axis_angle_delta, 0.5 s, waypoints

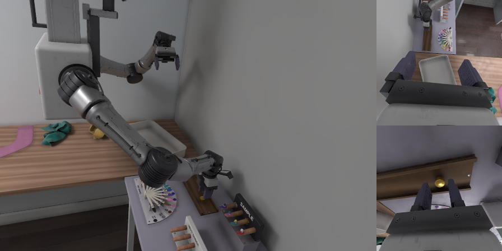R 542 -361 855, 0 0 -100, 0 -100 0, 38. L 453 83 1306, -4 -80 -60, -100 8 -4, 94. Base. Camera 49 -1103 1614, 39 81 -45, 92 -36 14

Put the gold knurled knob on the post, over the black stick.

right position: -0.7 -0.1 -3.2; rotation: 0.15 -0.61 -0.78 0.1
left position: 0.0 0.0 0.0
base: 0.0 0.0 0.0
